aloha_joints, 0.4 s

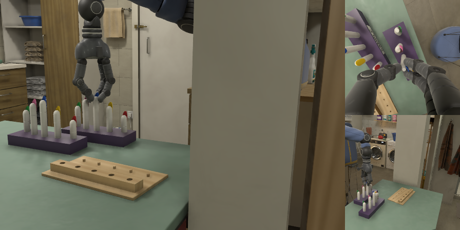R joints 120 41 -121 113 -71 15 -2, 715 -238 148, 1 1 -100, -95 32 -1, 3, tips 0 -13 176, 15 11 178, -15 14 178. Torso joints 658. Camera 1543 561 341, -83 -51 -22, -53 85 2
[2.086, 0.716, -2.112, 1.974, -1.233, 0.267, -0.038, 0.02, 0.000, -0.013, 0.176, 0.015, 0.011, 0.178, -0.015, 0.014, 0.178, 0.658]

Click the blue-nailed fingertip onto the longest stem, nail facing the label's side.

[2.082, 0.719, -2.112, 1.972, -1.230, 0.268, -0.041, 0.07, 0.000, -0.018, 0.176, 0.015, 0.016, 0.178, -0.015, 0.018, 0.178, 0.658]
